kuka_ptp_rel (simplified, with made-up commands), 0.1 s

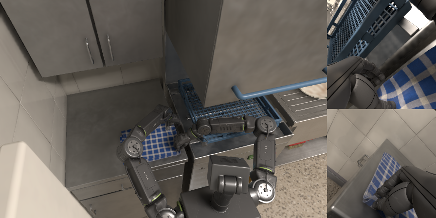R joints 104 35 -98 112 114 -40 -19, 425 41 97, 1 18 -98, 3 98 18, 0, tips 11 29 105, 18 42 105, 3 42 107, -11 39 103, -23 40 92. L joints 119 20 -121 80 -49 49 139, 577 32 97, 14 19 -97, -16 97 17, 41, tips 13 -12 104, 18 -66 105, 4 -66 105, -11 -65 102, -23 -67 92. Torso joints 562. Camera -178 266 1188, 63 -15 -76, -25 -97 -1

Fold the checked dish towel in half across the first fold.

L: PTP_REL {A1 0.08, A2 -0.02, A3 0.08, A4 -0.12, A5 0.08, A6 0.18, A7 -0.04}
L: GRIP(40.4)
